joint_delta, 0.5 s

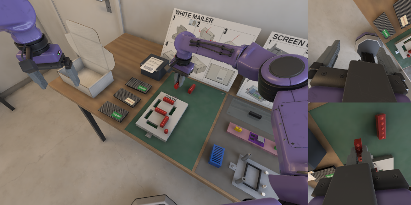R joints 104 23 58 60 -38 -90 102, 640 -195 875, 0 0 -100, -72 -69 0, 15. L joints 154 29 25 94 -11 -89 51, 515 254 1048, 0 0 -100, 0 -100 0, 94. Torso joints 686. Base. Camera 125 -9 1395, 61 -8 -79, -12 -99 0

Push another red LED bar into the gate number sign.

R567489509681490521617485 B500500500
